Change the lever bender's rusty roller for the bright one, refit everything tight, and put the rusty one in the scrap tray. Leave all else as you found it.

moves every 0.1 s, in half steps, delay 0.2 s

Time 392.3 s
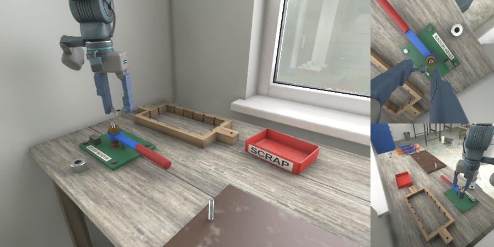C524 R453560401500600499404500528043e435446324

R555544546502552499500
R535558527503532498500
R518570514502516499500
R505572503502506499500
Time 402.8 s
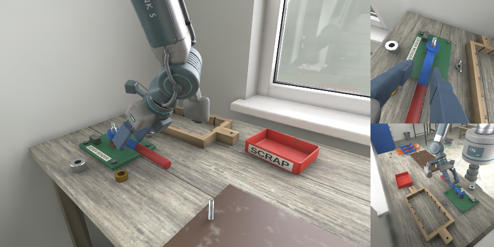C524 R466575383451575545568500573042e468447311

hold
hold
hold
R499496499500500500460
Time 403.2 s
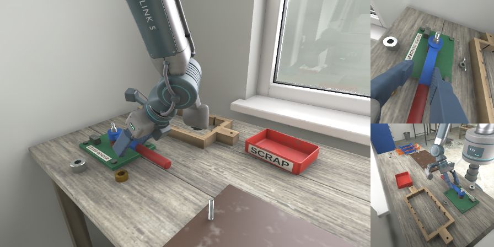C524 R466577383451575545568501573042e468448312

R499498499500500500460
R499498499500500500460
R499498499500500500460
hold
hold
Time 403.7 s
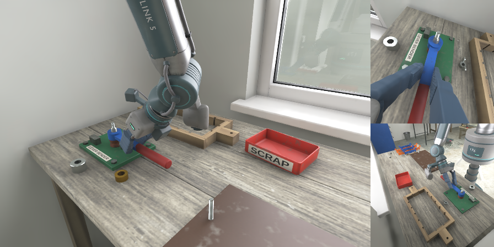C524 R466577383451575545568501573021e468448312

R499492499501500501500
R499484499504500504500
R499466499505500506500
R497442500507502507500
R499426499
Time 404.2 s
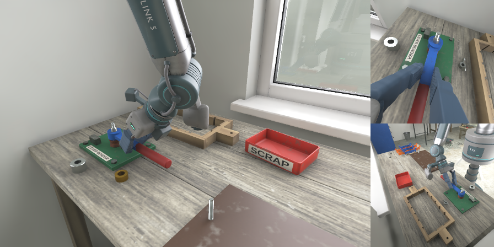C524 R466576383450573546568501574021e468447311

R504424499503502503500
R521434499501508501500
R548454502504518502500
R575478503506528503500
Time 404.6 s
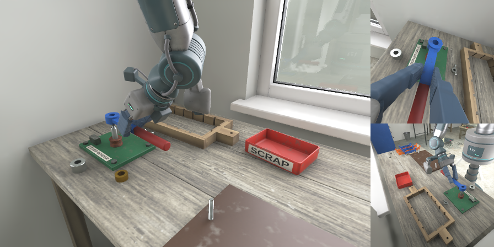C524 R467562383449571549570500572021e467438306

R596502504509536505500
R598520503508536507500
R582536501508532506500
R555550500507522504500
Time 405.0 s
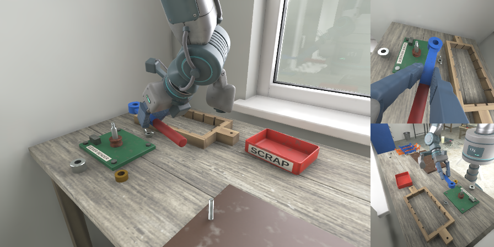C524 R485562384459567562584500555021e474440302

R526566499503512502500
R508568498
R498560499
R498542499
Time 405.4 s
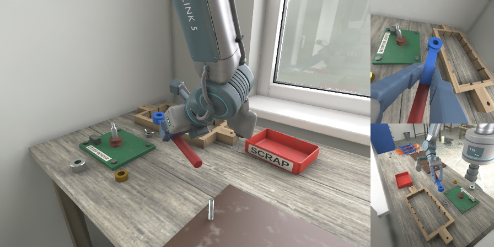C524 R492574384464564568589501546021e480451303

R496524498
R496510498
hold
hold
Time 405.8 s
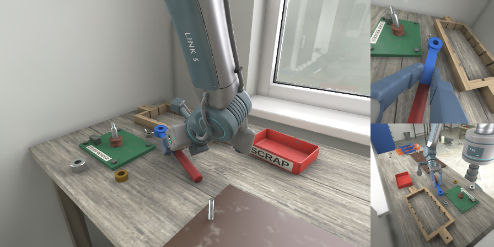C524 R493581384465564568589500546021e481457305

hold
R498498499502502501526
hold
hold
hold
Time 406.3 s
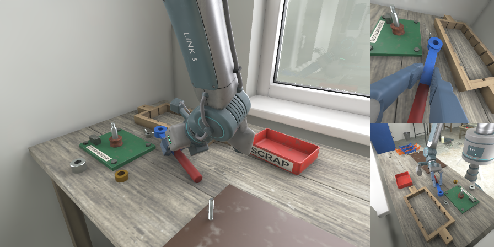C524 R492581384465564568589500545038e481457305

hold
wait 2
R500494500
R502486501
R504460502
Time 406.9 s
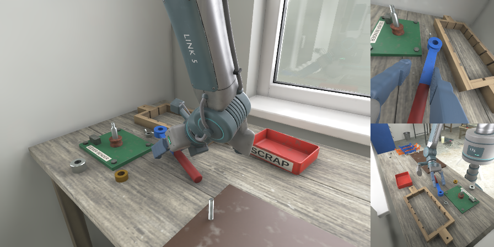C524 R492581384465564568589500545047e481457305

R500434500
R492418503500498500500
R482420504498496499500
R462434512496492495500
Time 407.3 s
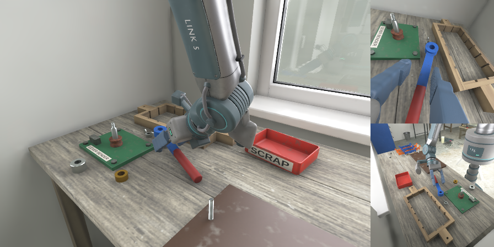C524 R493572384465564569589500545047e479449303

R442450519494490495500
R421468528492486493500
R408480533491484492500
R400486535488482493500
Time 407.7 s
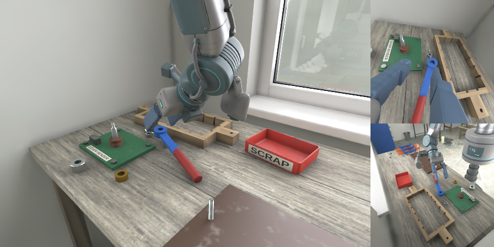C524 R485560387463567565587499550047e471439304

R397488534490480494500
R403492533490480493500
R410500528492482494500
R429514522492486497500
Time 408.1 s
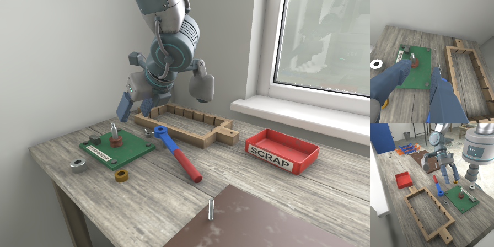C524 R466558395459573554580499561047e459436310

R450530516496490499500
R472546507
R487558502500498500500
R497562497
